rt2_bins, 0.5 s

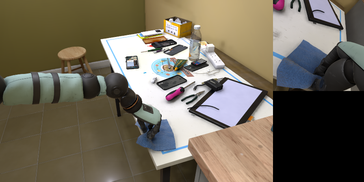R 395 40 30, -10 2 -100, 98 -18 -10, 0, tips 14 38 125, 21 50 125, 5 48 126, -11 47 122, -28 48 110. Camera 229 -483 586, 20 80 -57, 96 -29 -6

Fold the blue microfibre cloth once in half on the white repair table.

0 153 127 127 139 187 132 255 128 128 128 128 128 128 128 128 128 128 128 128 128 128 128
